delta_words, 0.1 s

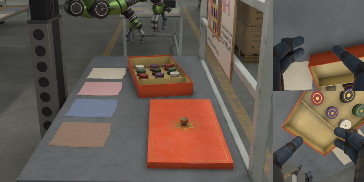R 130 403 2209, 0 100 0, -61 0 -79, 55, tips 0 -36 145, 12 35 146, -12 35 146. L -17 535 2450, 0 100 1, 98 0 -22, 50, tips 0 34 145, 12 -33 147, -12 -33 147. Base. Camera 1480, -1 34 94, 100 2 0

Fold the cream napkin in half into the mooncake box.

R right 0 open 1t500500500i500500500m500500500 L near 12 tipaway 0 close 1t500500500i500501500m500501500 B500507500
